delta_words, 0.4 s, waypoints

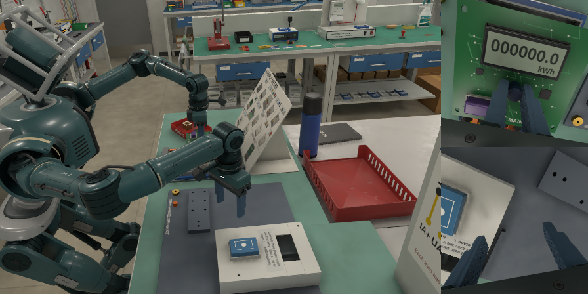R -2 591 698, -1 100 0, -66 -1 75, 70. L -96 590 1078, 0 100 1, 6 1 -100, 17. Base. Camera 710, -2 51 86, 100 5 0

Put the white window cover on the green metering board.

R right 40 near 80 cw 29 L right 1 tipaway 0 close 17 B500500500
